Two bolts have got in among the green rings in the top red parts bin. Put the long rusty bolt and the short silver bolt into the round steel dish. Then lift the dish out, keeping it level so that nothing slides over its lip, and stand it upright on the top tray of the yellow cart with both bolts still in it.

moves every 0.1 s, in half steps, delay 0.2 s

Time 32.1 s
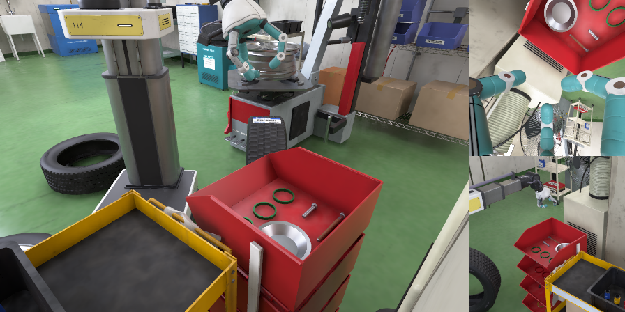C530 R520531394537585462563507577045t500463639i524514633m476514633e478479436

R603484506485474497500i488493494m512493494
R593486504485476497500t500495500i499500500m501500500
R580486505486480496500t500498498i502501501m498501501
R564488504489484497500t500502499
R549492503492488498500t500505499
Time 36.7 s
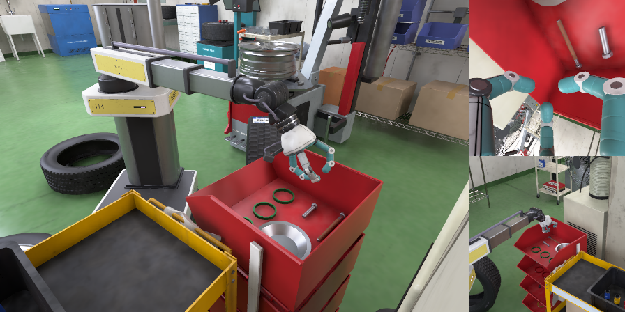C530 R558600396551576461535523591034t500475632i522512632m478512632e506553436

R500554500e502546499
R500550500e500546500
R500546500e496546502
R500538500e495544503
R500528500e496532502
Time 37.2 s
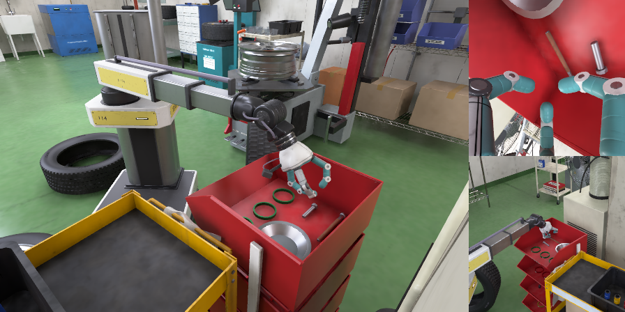C530 R558613396551576461535523591034t500475632i522512632m478512632e506566436

R500518500e498520501
R500510500e500510500
hold
hold
R519510494506500506500
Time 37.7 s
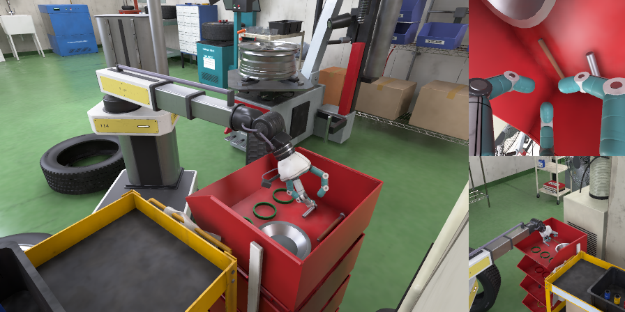C530 R558620396552575460536523590034t500475632i522512632m478512632e505573436

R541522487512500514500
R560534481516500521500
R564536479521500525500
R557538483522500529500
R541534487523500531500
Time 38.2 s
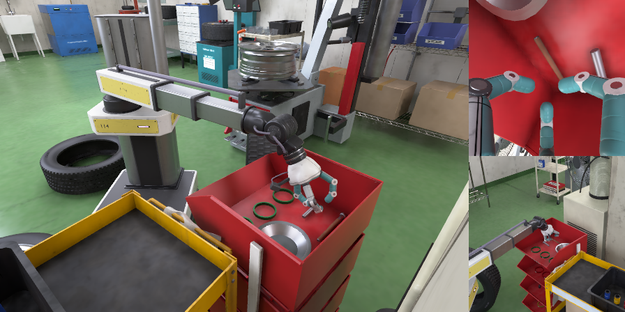C530 R565624394546582465534520592034t500475632i522512632m478512632e516573431

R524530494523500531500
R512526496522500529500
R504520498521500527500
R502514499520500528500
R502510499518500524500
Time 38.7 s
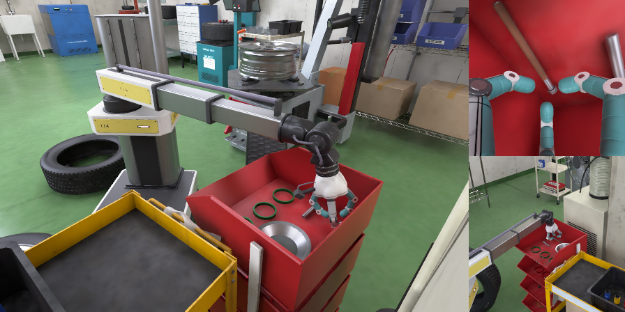C530 R574632391523596483530509595034t500475632i522512632m478512632e539573417

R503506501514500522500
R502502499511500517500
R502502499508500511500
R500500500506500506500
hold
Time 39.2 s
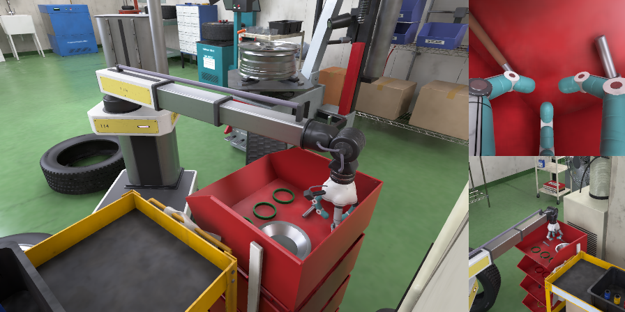C530 R574635392503600498529501596034t500475632i522512632m478512632e551573409

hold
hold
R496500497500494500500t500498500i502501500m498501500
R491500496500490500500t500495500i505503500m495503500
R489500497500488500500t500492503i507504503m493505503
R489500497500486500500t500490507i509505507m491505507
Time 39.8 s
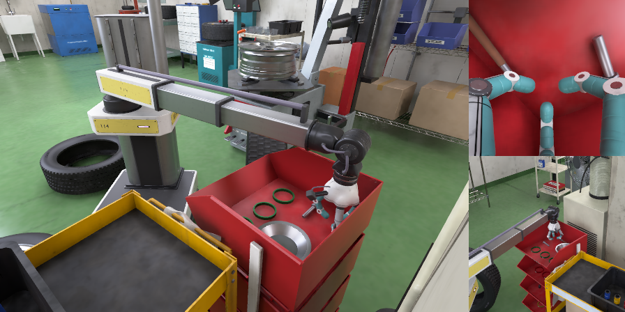C530 R573635392500600500528500596035t500475632i522513632m478512632e552573407

R489500497500484500500t500491509i510506510m490506510
R486500496500484500500t500488511i510506511m490505511
R486500496498484501500t500488508i510506508m490506508
R487500493498484501500t500488504i509505504m491505504
R488500495500486500500t500489501i509505501m491506501
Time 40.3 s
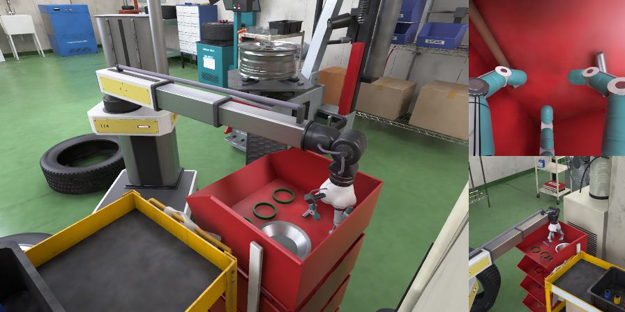C530 R570635391500600500515500599064t500461642i535520642m465520642e550573406

R488500495500486500500t500489500i510506500m490506500
R489500497500486500500t500488500i511506500m489506500
R489500497500488500500t500488500i511506500m489506500
R491500496500490500500t500488500i510506500m490506500
R492500498500490500500t500489500i510506500m490506500
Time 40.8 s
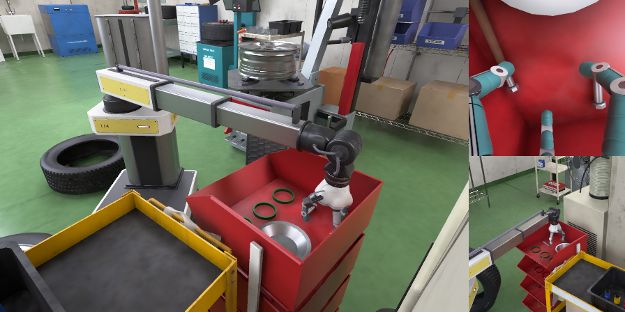C530 R567635389500600500502500600098t500443647i549528646m451529646e547573406

R492500498500490500500t500489500i510506500m490506500
R493500499500492500500t500491500i510506500m490506500
R495500498500494500500t500492500i509505500m491505500
R496500497500494500500t500494500
Rt500495500
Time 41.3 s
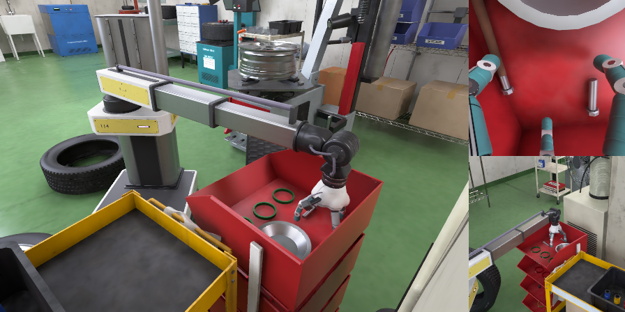C530 R565635389500600500493500600135t500425647i565538647m435538647e545573405

Rt500498500
hold
hold
R502500499
R503500496
R503500496
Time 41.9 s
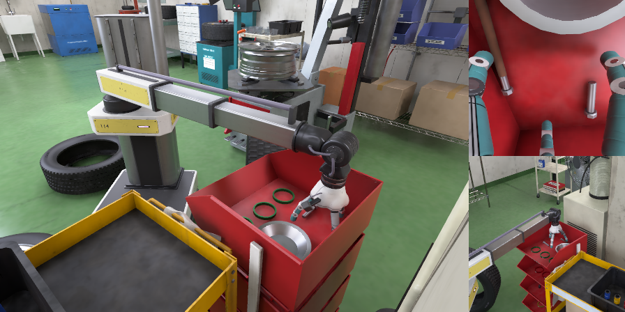C530 R565635388500600500491500600142t500418647i571541647m429541647e544573405

hold
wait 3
R500502500
R500506500
R500508500
R500508500
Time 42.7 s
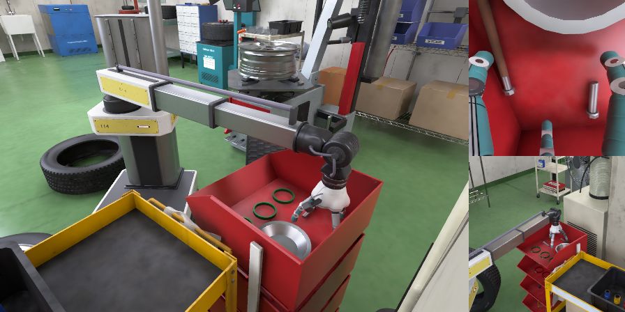C530 R565635388500600500491500600142t500418647i571541647m429541647e545574404

R500508500
R500508500
R500508500
R500506500
hold
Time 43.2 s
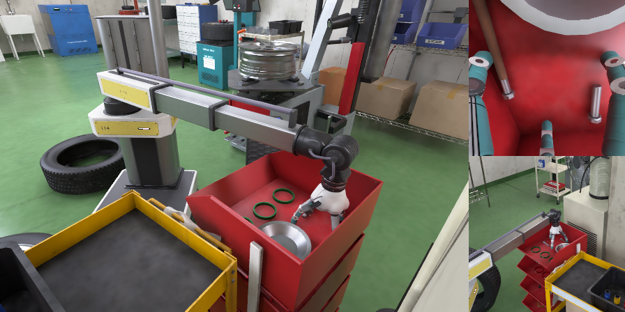C530 R565637388500600500491500600142t500418647i571541647m429541647e545576404

hold
hold
Rt500500499
hold
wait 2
R498500501
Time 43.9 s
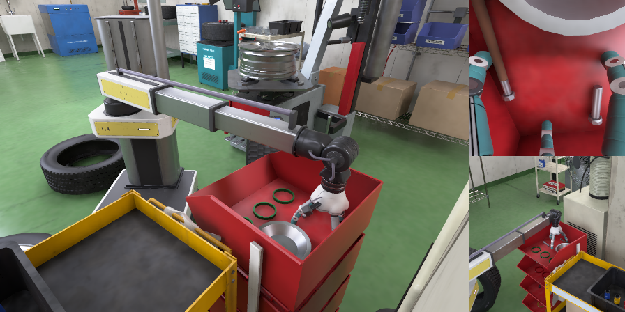C530 R565638388500600500491500600142t500418646i571541647m429541647e545577404

R496500505
R493500508t500500501i500501500
R492500511
R494500510
R494500510
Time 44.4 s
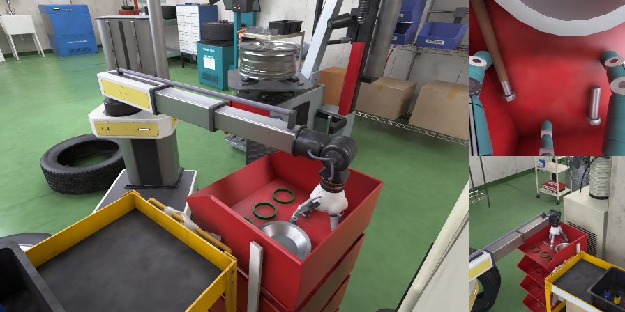C530 R565638389500600500491500600142t500418646i571540647m429541647e544577405

R492500511
R492500511m501501500
R492500511
R492500511
R491500509
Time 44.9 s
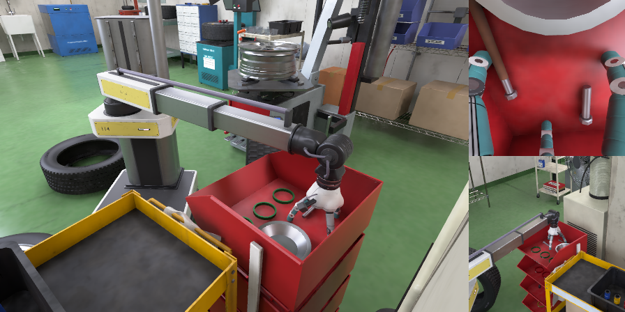C530 R563638391500600500491500600142t500417647i571541647m429541647e542577408

R493500508t500501500
R493500508
R492500511
R492500511
R492500511
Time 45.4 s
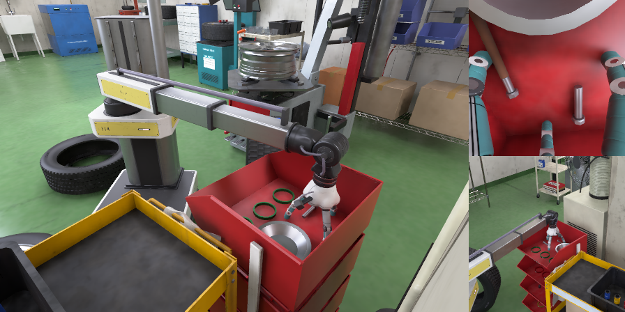C530 R561638394500600500491500600142t500418647i571541647m429541646e541577410

R493500508
hold
R499500503
hold
Ri500500499
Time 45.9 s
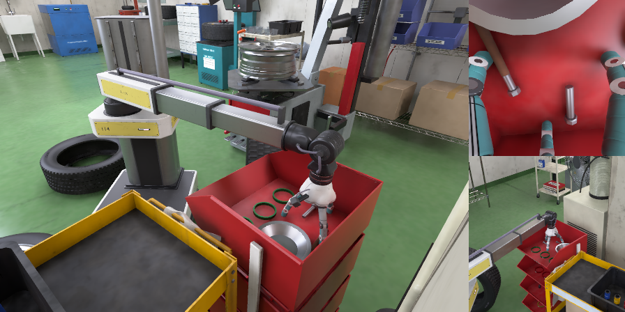C530 R559638396500600500491500600142t500418646i571541647m429541646e539577412

hold
hold
hold
R500492500i500500501e500492500
R500480500e500480500
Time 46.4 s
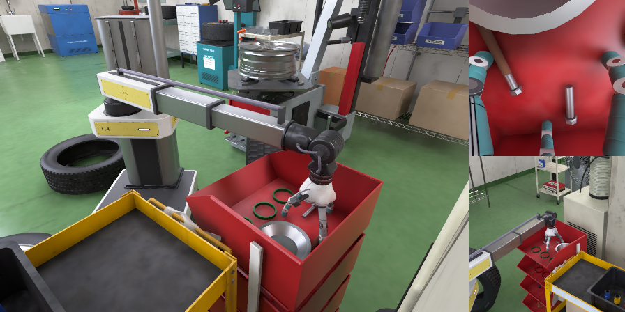C530 R560638396500600500491500600142t500418646i571541646m429541646e539577412

R500470500e500472500
R499476498e500476500
Rm500499500
hold
hold
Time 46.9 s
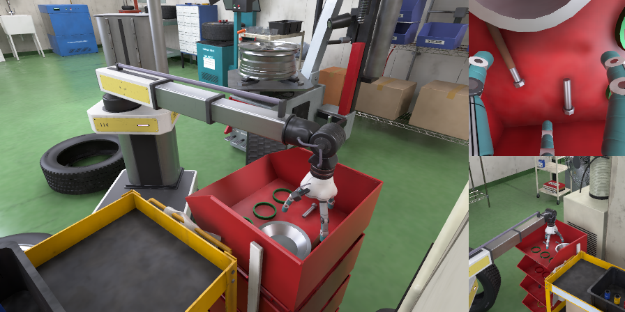C530 R559633396500600500491500600142t500418647i571541647m429542646e539572412

hold
R499500498500502500500t500502500i499499500m501499500
R500500496500504500500t500505500i496497500m504498500
R500500491500506500500t500505500i493496500m504498500
R501500488500506500500t500506500i491495500m505497500
R500500487500506500500t500507500i491495500m506496500
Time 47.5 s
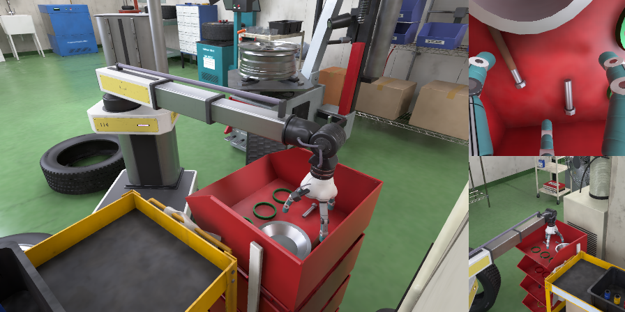C530 R559633396500600500492500600141t500422647i568539647m432539647e539572412

R500500484500506500500t500509500i492496500m508495500
R500500484500508500500t500509500i492496500m509495500
R500500484500508500500t500507500i497498500m509495500
R499500485500508500500t500506500i496497500m510495500
R500500484500508500500t500506500i496498500m509495500
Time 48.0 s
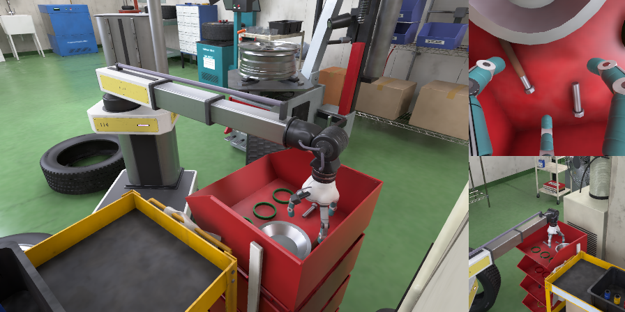C530 R559633392500600500499500600115t500434647i555532647m443533647e539572408

R499500482500510500500t500507500i493496500m509495500
R499500482500510500500t500507500i491495500m504498500
R498500480500510500500t500507500i491495500m504498500
R501500481500510500500t500507500i491495500m505497500
R500500479500510500500t500507500i490494498m508495500
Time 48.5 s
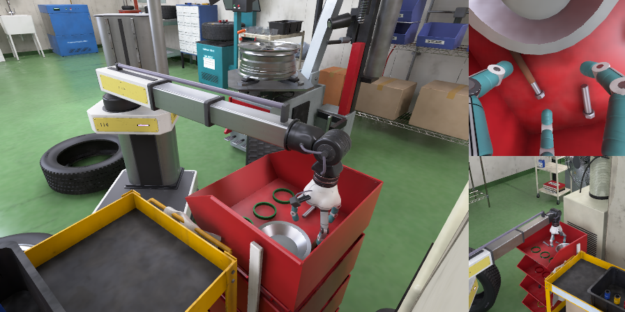C530 R559633387500600500507500600093t500444647i547527647m454527647e539572404

R500500479500510500500t500507500i490494494m509494496
R500500479500510500500t500507499i490494490m510494492
R500500479500510500500t500509495i496498495m510495489
R500500479500510500500t500510491i497498494m509495489
R499500478500510500500t500511488i496498494m503498494
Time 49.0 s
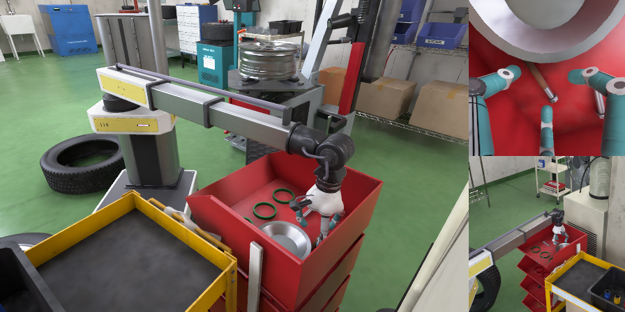C530 R559633382500600500516500599065t500455646i532518640m466519642e540572399

R499500478500512500500t500510490i492496494m503498496
R498500480500512500500t500509494i496498496m503498499
R500500487t500506498i497498499
Rt500505500i496498500m505497500
Rt500498503i495497498m504498498
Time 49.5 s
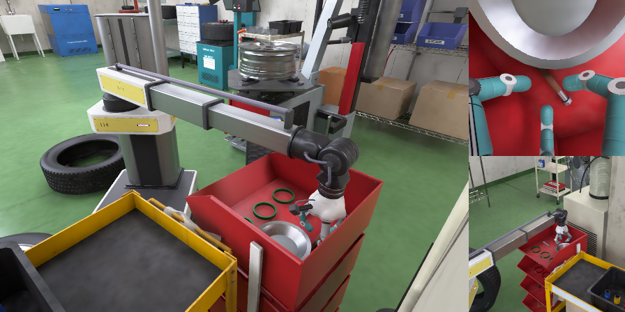C530 R559633377500600500525500597043t500471633i526515633m474515633e540572394

Rt500503500i486492493m513493493
Rt500496499i499499500m501500500
Rt500500498
Rt500502499i504502503m497502503
Rt500503500i503502502m497501502
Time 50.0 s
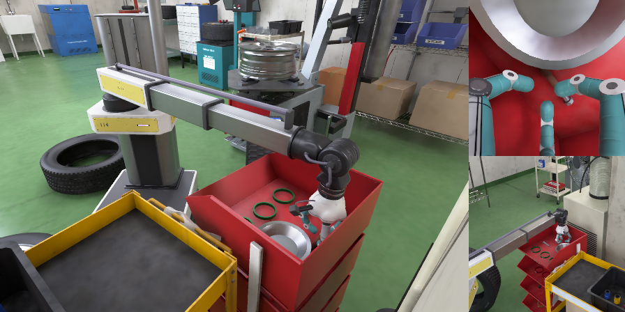C530 R559633376500600500525500597030t500472633i518510630m482511630e540572394

R500502500
R500504500t500501500i501501500
R500506500
R500506500
R500506500
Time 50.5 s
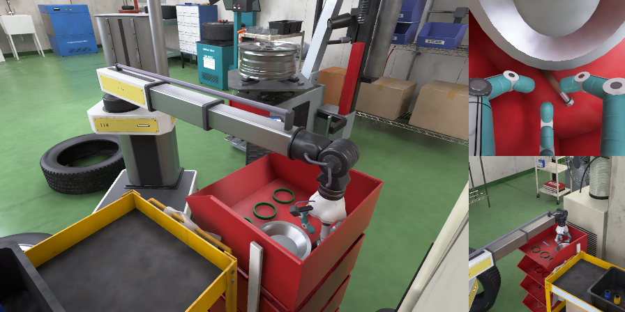C530 R559634376500600500525500597035t500474633i522513633m478512633e540572394

R500506500
R500506500
R500508500
R500510500
R500510500
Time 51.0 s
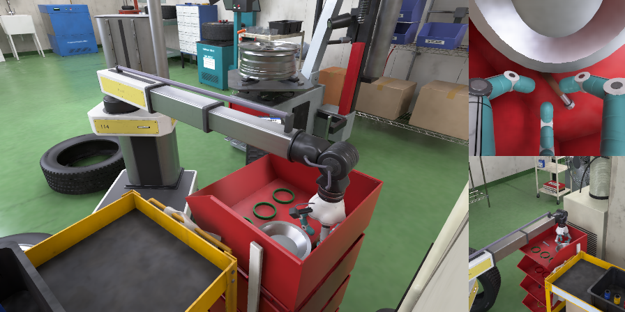C530 R559636376500600500525500597035t500475633i522513632m478512633e540574394

R498510501
R498510501
R500510500
R500510500
R500510500
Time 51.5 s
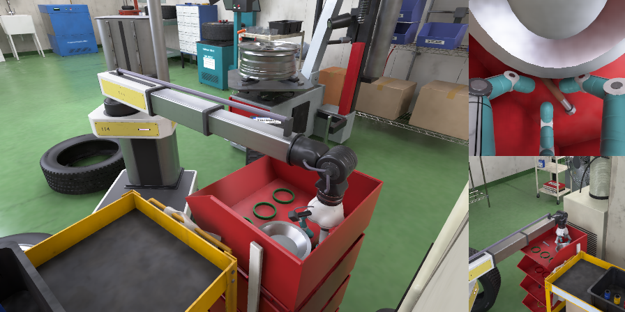C530 R559639377500600500525500597035t500475633i522513632m478512633e540577394

R500512500
R500510500
R500510500
R500508500
R500500500
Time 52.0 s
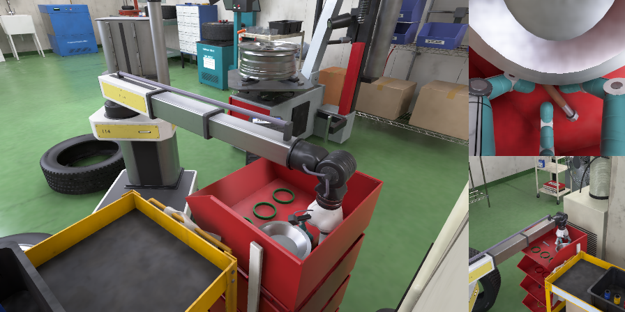C530 R559641376500600500525500597035t500475633i522513632m478512633e540580394

Rm500501501
Ri501500501
hold
Rm499501501
hold
Rt500504500i497498500m503498500
Rt500505500i496498500m504498500
hold
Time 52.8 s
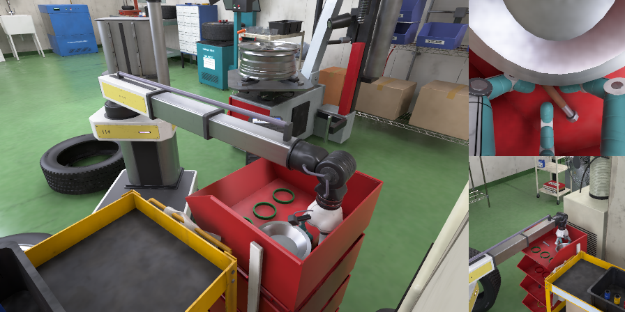C530 R559641377500600500525500597035t500475632i522513632m478512632e540580394

Rt500503500i496498500m504498500
Rt500503500i496498500m504498500
Ri496498500m504498500
Rt500503500i496498500m504498500
Rt500504500i496498500m504498500
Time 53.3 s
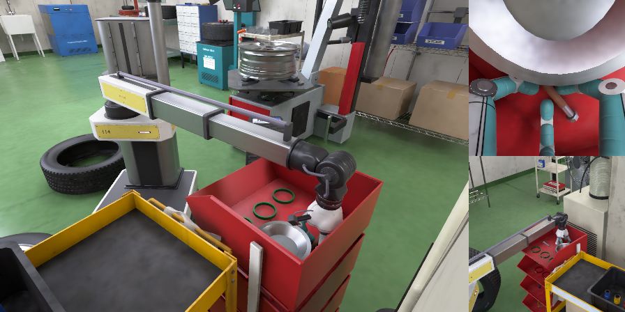C530 R559641377500600500525500597023t500481632i517510632m483510632e540580394

Ri496497500m504498500
Rt500504500i501500500m504498500
Rt500504500m501499500
Rt500505500m499500500
Rt500504500
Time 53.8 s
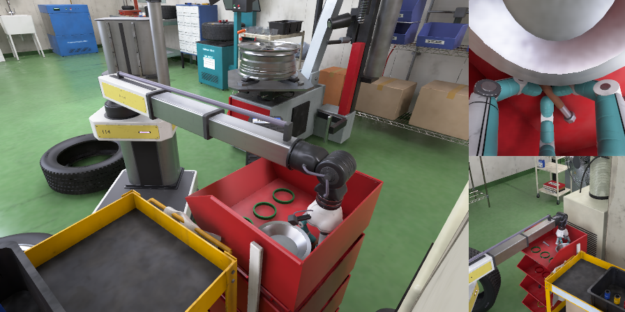C530 R559641377500600500525500597014t500485633i514508633m488507633e540580394

Rt500505500
Rt500505500
Rt500505500
Rt500505500
Rt500504497i494496496m506497496
